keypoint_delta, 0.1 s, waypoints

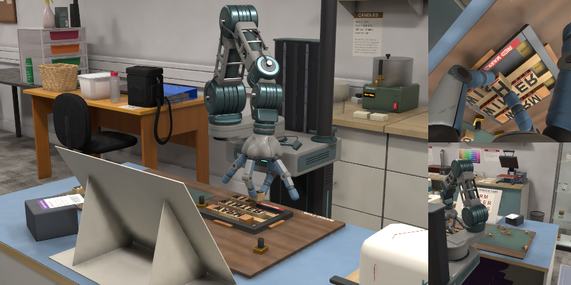R 118 511 1510, -9 99 -11, -63 -14 -76, 29, tips 0 -23 157, 116 0 145, 0 25 157, -116 0 144. Base. Camera 585, 0 24 97, 100 1 0

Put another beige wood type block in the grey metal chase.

R502512500490498489510502512t500502500i500500500m500497499r499500499 B500500500
